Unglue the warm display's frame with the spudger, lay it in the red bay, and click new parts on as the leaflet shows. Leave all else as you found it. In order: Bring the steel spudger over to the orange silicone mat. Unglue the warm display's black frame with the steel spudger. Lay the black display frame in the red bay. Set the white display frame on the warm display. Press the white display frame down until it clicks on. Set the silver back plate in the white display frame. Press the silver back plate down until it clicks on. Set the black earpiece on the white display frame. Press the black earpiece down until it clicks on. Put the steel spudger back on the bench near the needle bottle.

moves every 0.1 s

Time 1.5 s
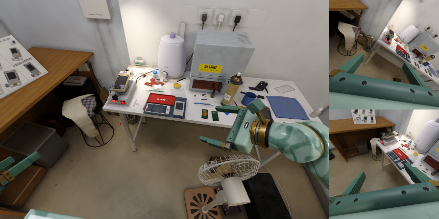C548 R535592320436550558553474581110e615591237 L392604297519540590593464497110e367511257 E508548

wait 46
E496500
E478501
E448503
E413505
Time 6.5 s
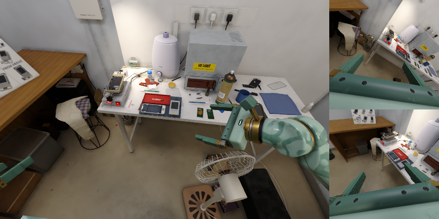C548 R529592323432550553547474584110e614591245 L388603289512540591593464504110e366511247 E504549

E384507
E366508
E362508
E374507
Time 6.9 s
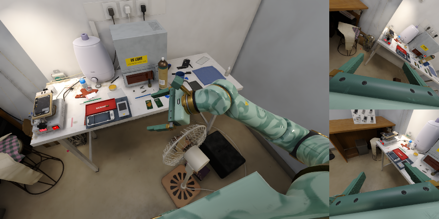C550 R480591326415550513500474597110e592590301 L374603227466540585580464549110e375511180 E474550

E401505
E437503
hold
hold
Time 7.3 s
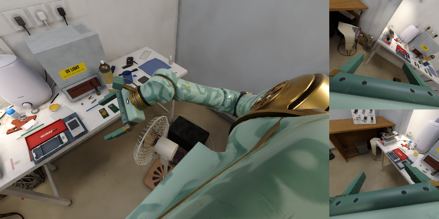C551 R449591314415550483467474591110e564590329 L383603186439540568558464573110e400510142 E455551

hold
hold
hold
hold
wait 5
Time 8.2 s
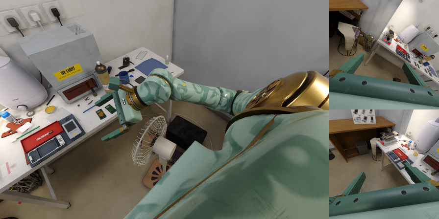C551 R448591314415550482466474590110e562590329 L384603184438540567557464574110e401510141 E454551

hold
hold
hold
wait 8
R500500499500499500500
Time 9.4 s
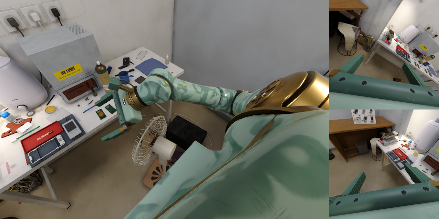C551 R448591314415550482466474590110e562590329 L384603184438540567557464574110e401510141 E454551

R501501497499498500500
R502502495498497500500e503495504
R502503494497496500500e504491507
R503503493495495500500e505489508
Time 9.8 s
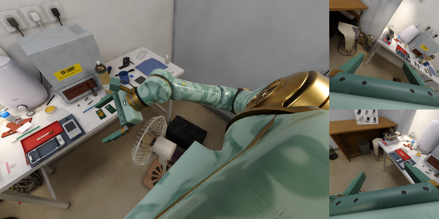C551 R449591312416550479463476590110e563588331 L384603184438541567557464574110e401510141 E454551

R504503492494494499500e506488508
R506504492493494499500e507485509
R506503494492495500500e509483510
R507504497490497500500e510481510
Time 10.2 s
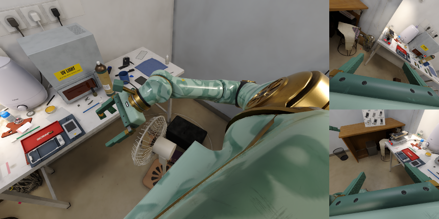C551 R450593309419548468456484588110e566582335 L384603184438540567557464574110e401510141 E454551

R508503501489498499500e511479510
R509503507487501499500e512476510
R509502514486504499500e514474509
R509502522486508500500e515473508
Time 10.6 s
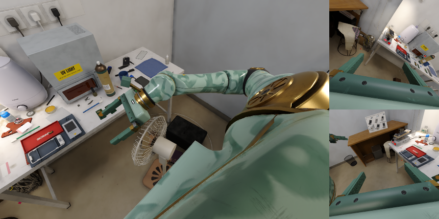C551 R454595312419542459456502590110e571573339 L384603184438540567557464574110e401510141 E454551

R509502531486513499500e516472506
R511504542487518499500e516469505
R514505554488522498500e518467503
R520508566490527497500e519468500
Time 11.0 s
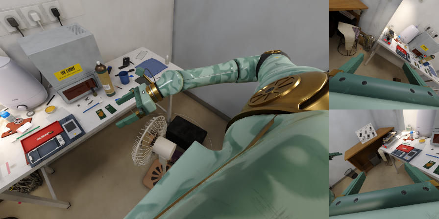C551 R459596329411536472479520596110e578560341 L384603184438540567557464574110e401510141 E454551

R528510576491531496500e520468497
R539512584493535495500e521468494
R553514591496539494500e522468491
R568514593498542492500
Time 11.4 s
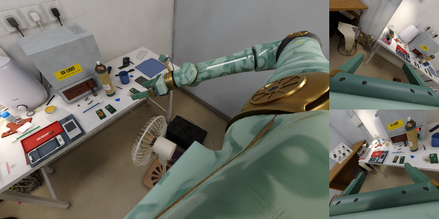C551 R474601363410541513527530591110e587547339 L384603184438540567557464574110e401510141 E454551

R586515591499544490500
R603514584499545488500e522470484
R617511573500545487500e522473480
R625509558498546487500e519477480
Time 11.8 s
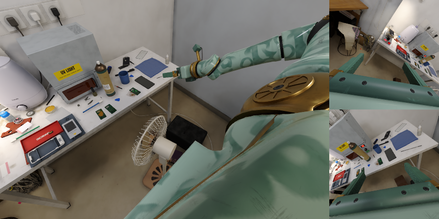C551 R515606398442554561580523556110e596534332 L384602184438541567557464574110e401510141 E454551

R623510539495546489500e515480482
R613513520492546494500e511487486
R603514505491545497500e508490489
R596512494491544498500e507494491 L500499500
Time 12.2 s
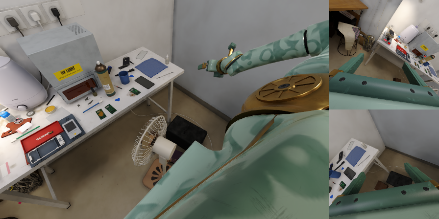C551 R563611409494565576598517493110e601528325 L384602184438540567557465574110e401510141 E454551

R588512483491541498500e506494491
R579509476492538498500e506495491
R571507472493535498500e504495493
R561505469493531498500e504494493
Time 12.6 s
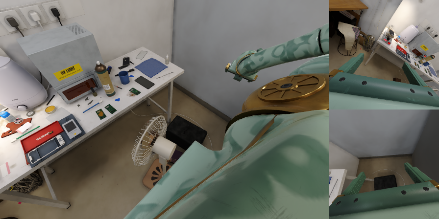C551 R597615400534573560580511441110e604525321 L384602184438541567557465574110e401510141 E454551

R552503468494528498500e503496495
R542502469495525498500e503497495
R534501473495521499500e503498495
R526501477496517499500e502500497
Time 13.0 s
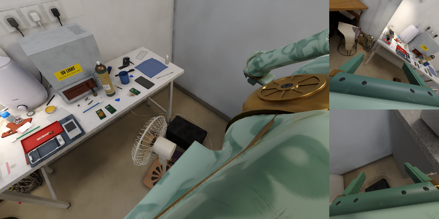C551 R617617387553576537554504416110e605523318 L384603184438540567557464574110e401510141 E454551

R518500481497513499500
R512500486498509499500
R507500492498505500500
R503500497499502500500
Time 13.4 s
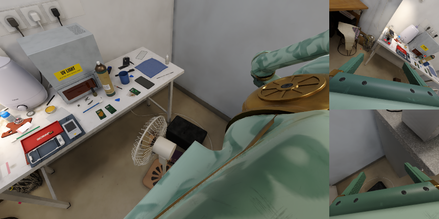C551 R623617381558577527542500409110e605523318 L384603184438541567557464574110e401510141 E454551

hold
hold
hold
hold
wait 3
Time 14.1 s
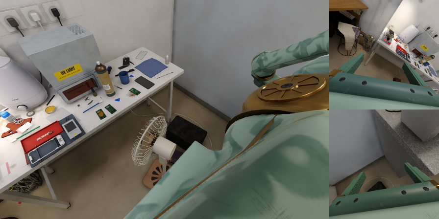C551 R623617381559577527541500409110e605523318 L384603184438541567557464574110e401510141 E454551

B499504500
B498511501
B496520503
B495528504
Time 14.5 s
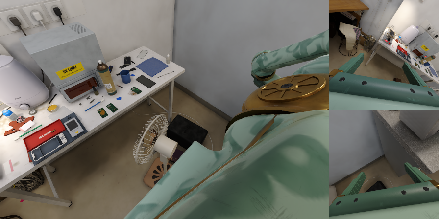C551 R623617381558577526541500409110e605523317 L384602184438541567557465574110e401510140 E454551

B493536504
B492542505
B491545506
B491547506
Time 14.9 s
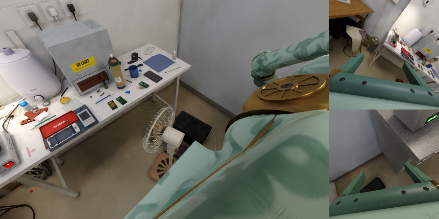C551 R623617381559577527541500409110e605523318 L384603184438541567557465574110e401510141 E454551

B491547506
B492545505
B493541505
B494535504
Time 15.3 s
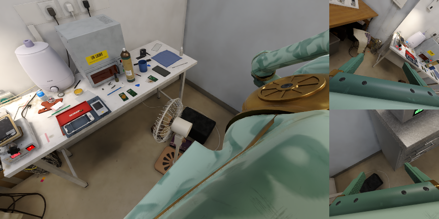C551 R623616381559577527541500409110e605523318 L384603184438540567557464574110e401510141 E454551

B495527504
B496519502
hold
B501502500
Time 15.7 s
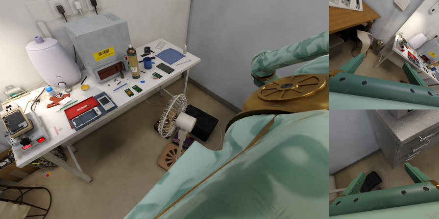C551 R623616381559576527541500409110e606523318 L384603184438540568557464574110e401510141 E454551

B503500501
B506499501
B509498501
B512498501
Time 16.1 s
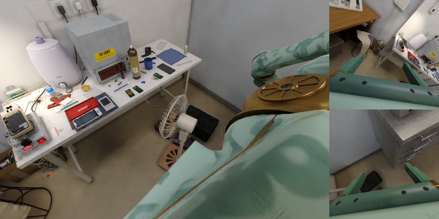C551 R623617381559577527541500409110e605523318 L384603184438540567557464574110e401510141 E454551

B515498502
B517498502
B520497502
B522497503
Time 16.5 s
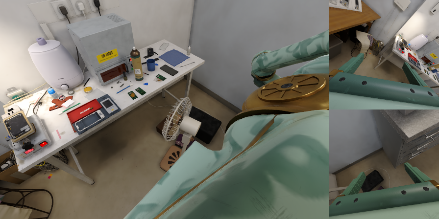C551 R623617381558577527541500409110e605523318 L384603184438540567557464574110e401510141 E454551

B525497503
B527496503
B529496504
R500500500 B531496504
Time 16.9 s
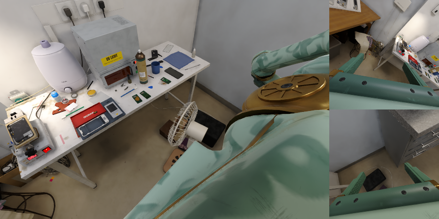C551 R623617381558577527541500409110e605523318 L384603184438540567557464574110e401510141 E454551

B534496504
B535495504
B536495505
B538495505
